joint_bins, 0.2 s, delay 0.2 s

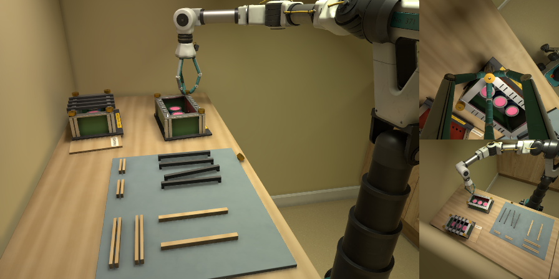R joints 28 85 -28 61 -94 87 49, 404 -722 107, 0 0 -100, -24 97 0, 21, tips 0 -16 199, 15 8 199, -15 9 199. Torso joints 424. Base. Camera 683 558 521, -26 -86 -44, -96 28 1

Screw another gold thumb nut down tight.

128 128 128 128 127 129 219 9 128 128 128 128 128 128 128 128 128 128 128 128 128
